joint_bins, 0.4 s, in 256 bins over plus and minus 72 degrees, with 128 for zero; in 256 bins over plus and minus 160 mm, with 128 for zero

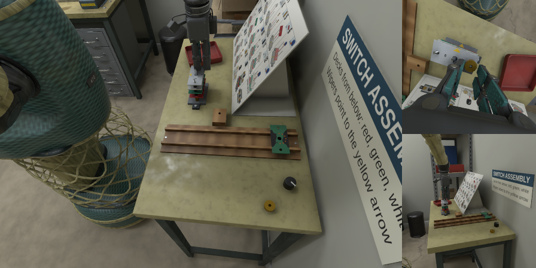R joints 140 18 53 117 -50 -59 71, 569 42 107, 0 0 -100, -3 100 0, 29. Torso joints 427. Camera 642 -551 521, -11 59 -80, 99 7 -8

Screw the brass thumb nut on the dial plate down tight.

116 133 142 127 117 116 61 67 126
